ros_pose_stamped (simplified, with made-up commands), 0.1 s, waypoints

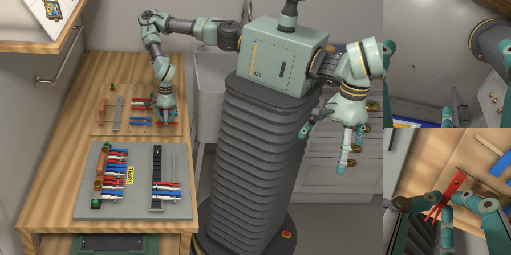R 244 -365 870, -3 3 -100, -76 -64 0, 14, tips 0 -16 147, 12 8 147, -13 8 146. L 512 366 1259, 0 0 -100, 0 -100 0, 142, tips 0 82 147, 71 -41 147, -71 -41 147. Base. Camera 1352 494 1818, -69 -45 -57, -59 81 7
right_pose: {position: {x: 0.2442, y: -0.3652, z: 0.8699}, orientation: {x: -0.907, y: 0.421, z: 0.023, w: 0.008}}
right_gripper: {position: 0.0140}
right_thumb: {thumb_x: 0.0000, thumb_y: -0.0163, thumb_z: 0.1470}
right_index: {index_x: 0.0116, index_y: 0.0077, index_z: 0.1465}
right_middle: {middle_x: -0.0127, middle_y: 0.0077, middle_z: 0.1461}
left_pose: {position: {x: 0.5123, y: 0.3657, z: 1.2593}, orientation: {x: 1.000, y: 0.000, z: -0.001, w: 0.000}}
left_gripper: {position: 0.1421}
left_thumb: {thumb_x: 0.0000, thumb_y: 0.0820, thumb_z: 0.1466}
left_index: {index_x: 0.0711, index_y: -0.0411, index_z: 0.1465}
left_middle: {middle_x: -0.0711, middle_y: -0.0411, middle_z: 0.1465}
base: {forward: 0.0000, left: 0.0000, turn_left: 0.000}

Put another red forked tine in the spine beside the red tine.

right_pose: {position: {x: 0.3020, y: -0.3182, z: 0.8816}, orientation: {x: -0.904, y: 0.425, z: 0.037, w: 0.019}}
right_gripper: {position: 0.0000}
right_thumb: {thumb_x: 0.0000, thumb_y: -0.0094, thumb_z: 0.1440}
right_index: {index_x: 0.0096, index_y: 0.0028, index_z: 0.1437}
right_middle: {middle_x: -0.0103, middle_y: 0.0034, middle_z: 0.1445}
left_pose: {position: {x: 0.5111, y: 0.3666, z: 1.2598}, orientation: {x: 1.000, y: 0.000, z: -0.001, w: 0.001}}
base: {forward: -0.0001, left: -0.0003, turn_left: 0.000}
